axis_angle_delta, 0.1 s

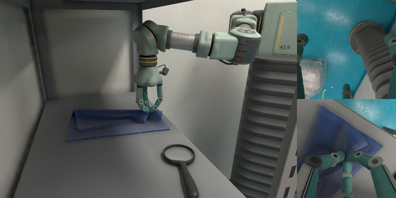R 504 -445 1001, -1 1 -100, 73 69 0, 3, tips 0 -12 146, 7 5 145, -6 5 144. L 418 142 1151, 0 0 -100, 0 -100 0, 142, tips 0 82 147, 71 -41 147, -71 -41 147. Camera 1093 -154 1275, -84 -42 -34, -44 90 0

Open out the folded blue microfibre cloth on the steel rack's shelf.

right position: 0.0 0.0 0.2; gripper: 4.2; thumb: 0.0 -2.0 0.1; index: 2.1 1.1 0.2; middle: -2.2 1.1 0.3
left position: 0.0 0.0 0.0
